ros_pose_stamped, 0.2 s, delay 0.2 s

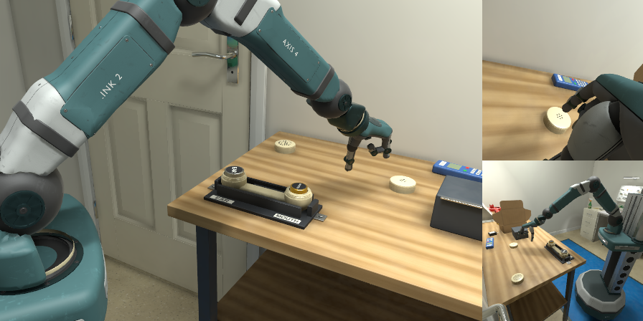R 752 141 85, 21 24 -95, 98 -12 19, 55, tips 15 -1 125, 15 94 126, 6 43 74. Base. Camera 106 -577 480, 39 83 -40, 91 -42 1
pose: {position: {x: 0.7516, y: 0.1405, z: 0.0849}, orientation: {x: -0.729, y: -0.665, z: -0.162, w: 0.019}}
gripper: {position: 0.0546}
thumb: {thumb_x: 0.0149, thumb_y: -0.0009, thumb_z: 0.1246}
index: {index_x: 0.0154, index_y: 0.0941, index_z: 0.1256}
middle: {middle_x: 0.0064, middle_y: 0.0433, middle_z: 0.0737}
base: {forward: 0.0000, left: 0.0000, turn_left: 0.000}

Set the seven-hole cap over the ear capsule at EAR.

pose: {position: {x: 0.8231, y: 0.1075, z: 0.0720}, orientation: {x: -0.781, y: -0.603, z: -0.146, w: 0.070}}
gripper: {position: 0.0548}
thumb: {thumb_x: 0.0149, thumb_y: -0.0011, thumb_z: 0.1246}
index: {index_x: 0.0154, index_y: 0.0942, index_z: 0.1256}
middle: {middle_x: 0.0065, middle_y: 0.0433, middle_z: 0.0738}
